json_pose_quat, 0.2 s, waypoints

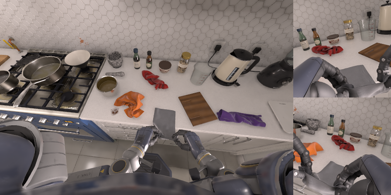R 234 -120 537, 22 51 -83, 96 3 27, 0, tips 16 42 122, 24 54 124, 6 54 124, -10 43 56, -22 42 51. L 239 -26 537, 26 -49 -83, -96 -4 -27, 0, tips 15 -44 122, 23 -56 125, 7 -55 124, -11 -43 56, -22 -42 51. Base. Head 6 57. Camera 100 8 1095, 54 5 -84, 10 -100 0
{"right": {"position": [0.234, -0.120, 0.537], "rotation": [0.093, -0.639, -0.712, -0.276], "gripper": 0.000, "thumb": [0.016, 0.042, 0.122], "index": [0.024, 0.054, 0.124], "middle": [0.006, 0.054, 0.124], "ring": [-0.010, 0.043, 0.056], "little": [-0.022, 0.042, 0.051]}, "left": {"position": [0.239, -0.026, 0.537], "rotation": [0.081, 0.665, -0.689, 0.276], "gripper": 0.000, "thumb": [0.015, -0.044, 0.122], "index": [0.023, -0.056, 0.125], "middle": [0.007, -0.055, 0.124], "ring": [-0.011, -0.043, 0.056], "little": [-0.022, -0.042, 0.051]}, "base": [0.000, 0.000, 0.000], "head": [0.098, 0.999]}

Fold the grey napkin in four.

{"right": {"position": [0.238, -0.119, 0.545], "rotation": [0.116, -0.647, -0.709, -0.256], "thumb": [0.018, 0.058, 0.116], "index": [0.022, 0.046, 0.121], "middle": [0.006, 0.046, 0.121], "little": [-0.021, 0.041, 0.051]}, "left": {"position": [0.242, -0.025, 0.545], "rotation": [0.106, 0.677, -0.682, 0.256], "thumb": [0.017, -0.058, 0.116], "index": [0.021, -0.047, 0.122], "middle": [0.005, -0.048, 0.120], "ring": [-0.010, -0.043, 0.056]}}
